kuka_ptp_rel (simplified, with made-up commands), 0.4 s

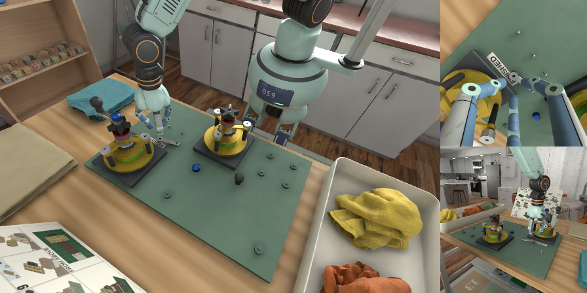R joints 26 43 92 5 38 -142, 474 -242 80, 0 0 -100, -38 92 0, 29, tips 0 -23 147, 20 11 146, -19 11 146. Torso joints 281. Base. Camera 821 136 553, -60 -27 -75, -49 87 8

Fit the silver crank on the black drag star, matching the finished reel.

PTP_REL {A1 -0.07, A2 1.25, A3 -0.31, A4 0.10, A5 -0.94, A6 -0.06}
GRIP(29.5)
